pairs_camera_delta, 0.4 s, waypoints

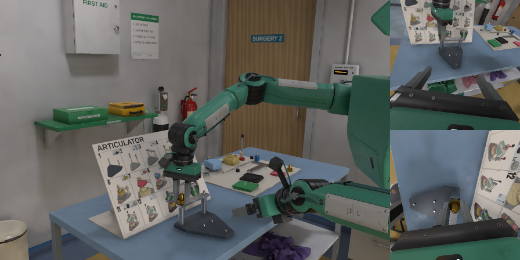R -42 219 1104, -3 98 22, -91 -12 39, 25. L 158 205 911, -43 32 84, 88 -7 47, 110. Base. Camera 540, 3 -98 -21

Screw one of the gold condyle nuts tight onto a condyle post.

R: position x=+0 y=+0 z=-1 rotation rx=-0.4 ry=-0.3 rz=+0.2 grip=+10 | L: position x=+0 y=+0 z=+0 | base forward=+0 left=+0 turn_left=+0.0
